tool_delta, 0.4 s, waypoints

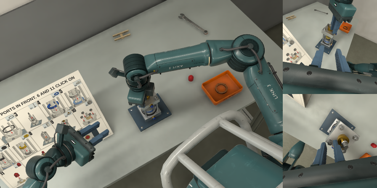R -90 850 431, -1 100 0, 23 0 97, 18. L -214 791 310, 58 47 66, 75 0 -66, 30. Base. Camera 1019, -10 88 47, 99 11 0

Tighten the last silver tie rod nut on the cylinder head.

R500500500500500391500 L500500500 B500500500
